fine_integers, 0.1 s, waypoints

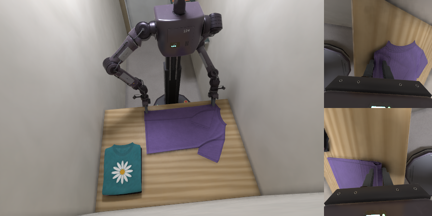R 288 -295 805, 50 -1 -87, -87 3 -50, 24. L 304 304 803, 51 -1 -86, 86 -2 51, 24. Base. Camera 1002 -209 2075, -50 4 -87, 13 99 -3
28777,-29510,80464,-18997,19553,-5164,2416,30351,30413,80347,19471,18986,5236,2436,0,0,0

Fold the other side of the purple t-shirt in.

28380,-29459,80664,-19006,19567,-5161,2418,29954,30465,80547,19469,18996,5223,2435,39,-51,6
